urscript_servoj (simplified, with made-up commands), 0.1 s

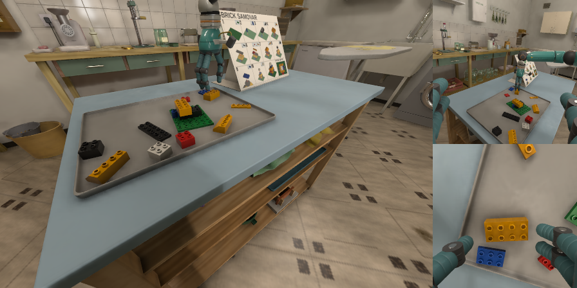R joints 75 75 -57 76 -93 84 96, 547 -437 842, -1 -1 -100, -20 98 -1, 73, tips 0 -46 145, 12 44 146, -12 44 146. L joints 21 52 31 141 -72 55 -104, 378 175 1136, 46 -89 -7, -89 -46 4, 126, tips 0 75 145, 12 -74 147, -12 -74 147. Torso joints 433. Base. Head -46 38. Camera 163 -62 981, 55 -57 -61, -72 -70 0
right: servoj([1.3106, 1.3120, -1.0018, 1.3279, -1.6152, 1.4703, 1.6836])
right: rq_move(107)
right: set_thumb([0.000, -0.046, 0.145])
right: set_index([0.012, 0.044, 0.146])
right: set_middle([-0.012, 0.044, 0.146])
left: servoj([0.3650, 0.9130, 0.5350, 2.4573, -1.2619, 0.9514, -1.8109])
left: rq_move(0)
left: set_thumb([0.000, 0.075, 0.145])
left: set_index([0.012, -0.074, 0.147])
left: set_middle([-0.012, -0.074, 0.147])
set_torso([0.433])
set_base([0.000, 0.000, 0.0000])
set_head([-0.8012, 0.6618])

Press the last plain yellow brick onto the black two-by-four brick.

right: servoj([1.3123, 1.3108, -1.0037, 1.3309, -1.6194, 1.4715, 1.6880])
right: rq_move(106)
right: set_index([0.012, 0.045, 0.146])
right: set_middle([-0.012, 0.045, 0.146])
set_base([0.000, 0.000, 0.0001])
